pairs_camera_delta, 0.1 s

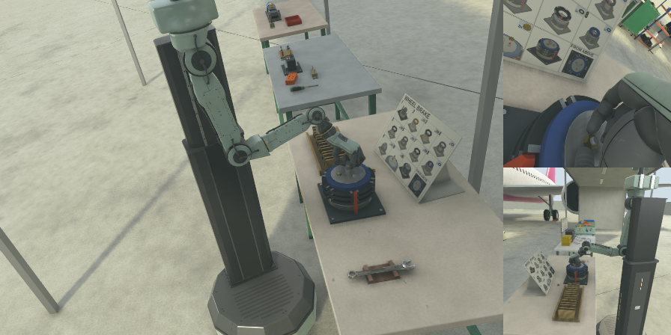R 403 -2 1677, 14 87 47, 88 11 -46, 10, tips 22 36 129, 23 79 131, 8 52 90, -13 49 79. Base. Camera 1156, -19 -81 -56

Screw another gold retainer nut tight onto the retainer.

position x=-3 y=+15 z=-18 rotation rx=+0.0 ry=+0.0 rz=+0.5 grip=-2 thumb thumb_x=+1 thumb_y=+0 thumb_z=+0 index index_x=+0 index_y=-2 index_z=-1 middle middle_x=+0 middle_y=+0 middle_z=+0 ring ring_x=+0 ring_y=+0 ring_z=+0 | base forward=+0 left=+0 turn_left=+0.0
